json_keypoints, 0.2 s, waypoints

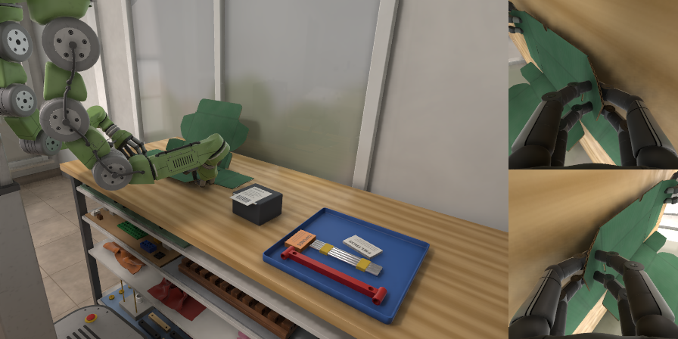R 499 -180 29, 36 62 -69, 19 68 71, 0, tips 19 -5 146, 18 9 146, -18 6 147, -18 -8 145. L 504 189 29, 35 -63 -70, -18 69 -71, 0, tips 19 5 145, 18 -8 146, -18 -6 146, -18 7 146. Base. Camera -317 -994 508, 77 53 -36, 58 -81 3
{"right": {"points": [455.5, -255.0, 111.9, 497.2, -187.1, 21.6, 500.9, -173.5, 35.8], "thumb": [18.7, -4.8, 146.4], "index": [18.4, 8.5, 146.5], "middle": [-18.4, 5.8, 146.6], "ring": [-18.4, -8.1, 145.5]}, "left": {"points": [462.1, 264.7, 112.9, 502.3, 196.2, 22.3, 505.8, 182.5, 36.5], "thumb": [18.7, 5.0, 145.2], "index": [18.4, -8.3, 145.7], "middle": [-18.4, -6.1, 145.8], "ring": [-18.4, 7.2, 145.7]}, "base": [0.0, 0.0, 0.000]}

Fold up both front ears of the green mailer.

{"right": {"points": [475.1, -252.6, 126.0, 501.5, -188.6, 27.5, 507.8, -174.6, 40.3], "thumb": [18.6, 21.5, 129.8], "index": [18.4, -28.2, 121.6], "middle": [-18.4, -30.6, 120.2], "ring": [-18.4, 23.4, 123.9]}, "left": {"points": [482.3, 263.8, 125.9, 506.9, 198.2, 27.9, 512.9, 184.0, 41.0], "thumb": [17.9, -16.8, 130.5], "index": [18.4, 26.3, 122.2], "middle": [-18.4, 27.7, 121.3], "ring": [-18.4, -26.0, 123.3]}, "base": [-0.1, 0.0, 0.000]}
